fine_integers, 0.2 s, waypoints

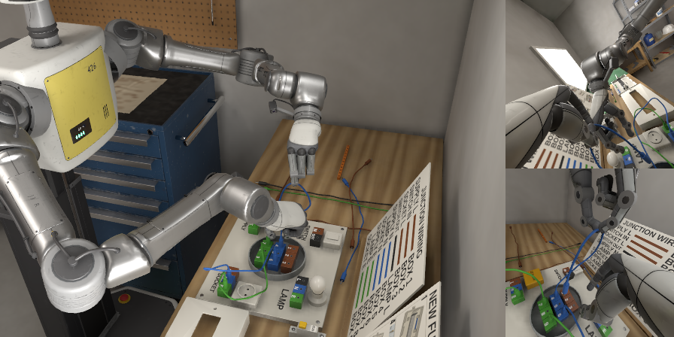R 637 -24 170, -23 28 -93, 79 61 -1, 17, tips 15 28 134, 16 74 135, 7 47 80, -11 44 71. L 659 14 288, 7 -33 -94, -20 92 -34, 0, tips 19 -46 123, 19 -58 124, 7 -49 68, -11 -47 60. Base. Camera 912 -895 966, -30 77 -56, 94 35 -3
63705,-2402,16988,-12404,-25035,-2202,1662,1481,2757,13380,1640,7387,13543,718,4690,7977,-1092,4361,7098,65858,1437,28848,-3273,30417,-5249,0,1879,-4571,12286,1944,-5769,12382,716,-4863,6767,-1086,-4677,6045,0,0,0

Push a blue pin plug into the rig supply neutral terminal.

62596,-608,16907,-12370,-24593,-1494,2079,1415,2463,13376,1629,7686,13543,707,4697,7918,-1091,4381,7088,65871,1466,28849,-3274,30417,-5261,0,2075,-6234,11469,2252,-4357,11559,714,-4803,6795,-1085,-4613,6057,0,-4,0
